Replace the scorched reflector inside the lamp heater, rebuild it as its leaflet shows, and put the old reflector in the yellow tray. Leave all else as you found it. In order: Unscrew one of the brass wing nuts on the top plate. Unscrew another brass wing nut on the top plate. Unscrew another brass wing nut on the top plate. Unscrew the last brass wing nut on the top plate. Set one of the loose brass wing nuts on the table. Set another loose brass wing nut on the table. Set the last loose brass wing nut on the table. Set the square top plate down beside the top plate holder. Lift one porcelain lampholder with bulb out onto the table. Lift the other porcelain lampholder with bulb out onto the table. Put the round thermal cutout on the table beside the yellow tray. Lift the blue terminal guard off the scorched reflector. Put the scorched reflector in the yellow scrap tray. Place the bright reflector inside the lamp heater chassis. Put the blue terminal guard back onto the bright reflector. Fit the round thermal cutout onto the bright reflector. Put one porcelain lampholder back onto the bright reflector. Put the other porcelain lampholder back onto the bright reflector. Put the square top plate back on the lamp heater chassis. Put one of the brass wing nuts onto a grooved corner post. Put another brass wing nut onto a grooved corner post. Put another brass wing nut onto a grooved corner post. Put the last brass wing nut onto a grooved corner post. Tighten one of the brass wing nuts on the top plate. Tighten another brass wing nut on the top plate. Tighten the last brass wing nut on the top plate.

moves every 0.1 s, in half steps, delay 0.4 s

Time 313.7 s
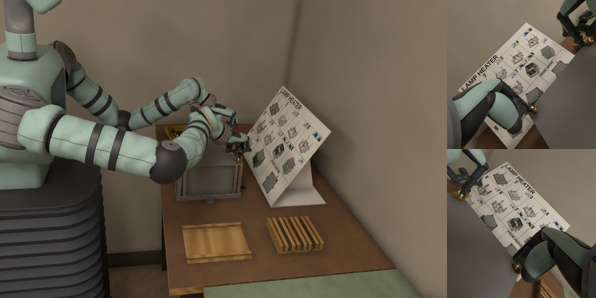C527 R525640511523596517589472537000t518537568i515537604m505536563e476598422 L517640555526596492404527501000t518463567i515463604m505463562e419640562

R482496481 L478496486
R480496486 L476496494i499500500
R480496491e500496491 L479496497
R480496495 L482496501i500503499
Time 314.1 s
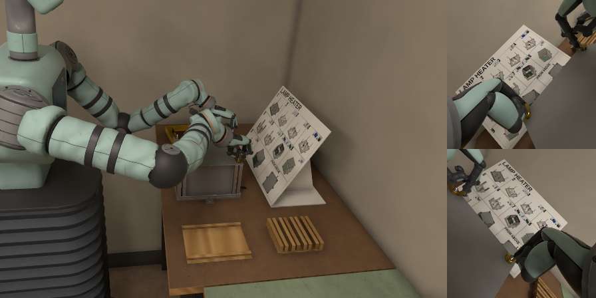C527 R525640507523596517589472537000t518537568i514545606m505536563e476599419 L515640551526596493404527501000t518463567i514455606m505463562e419641560

R482498501i500498499 L484496506i500506499
R482498505 L485496509i501508498
R483496508i500496499 L488496512i501510498
R485496509i501494498 L492496514
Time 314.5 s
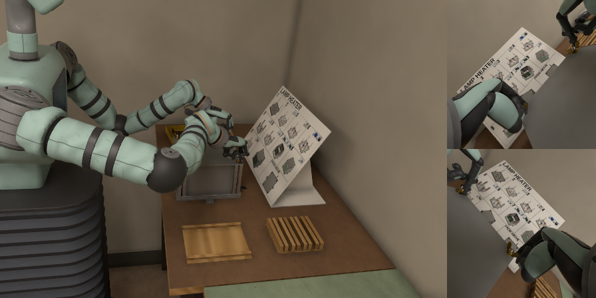C527 R522640505523596517589472536000t518537568i513547606m505536563e475599416 L512640550527596493404527501000t518463567i513451607m505463562e416643560

R488498512i501493498 L493496516i501510497
R490498513i501493498 L492498518i501511497
Ri501492498 Li501512496
R489496510500498500500i501491497 Li501513496
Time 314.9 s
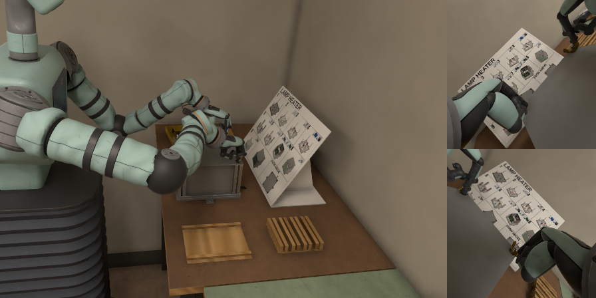C527 R520640505523596517589472536000t518537568i513547606m505536563e475599416 L510640551527596492404527501000t518463567i513451607m505463562e414644560

Ri502491497 Li502513496
Ri502491497 Li502512496
Ri501492497 Li502511495
Ri501491497 Li501509496
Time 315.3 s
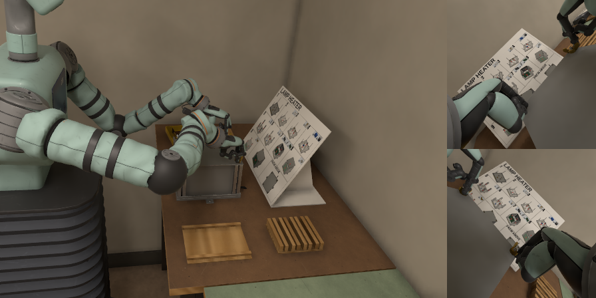C527 R519640506523596517589472536000t518537568i514544606m505536563e475599417 L510640551527596492404527502000t518463567i514453607m505463562e414644561

Ri501491497
R492496507 L497496507i500502499
R492498512 L497496507i500498501
R492498512i501494498 L497496507i499495502
